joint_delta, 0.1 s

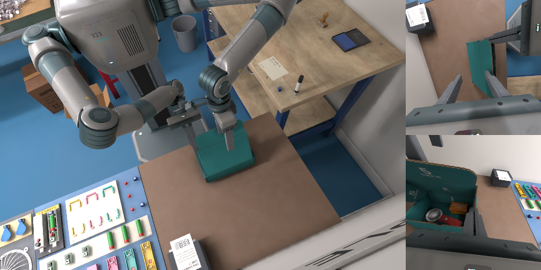R joints 89 -12 -122 115 36 -101 138, 529 117 109, 81 -1 -59, -1 -100 -1, 2. L joints 116 42 -118 116 93 -70 -19, 584 222 235, 17 0 -99, -99 0 -17, 70. Torso joints 735. Base. Camera 945 94 999, -47 7 -88, 36 92 -12

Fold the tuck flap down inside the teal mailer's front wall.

R500499501500501499500501 L496509496529479508520501 B500500500
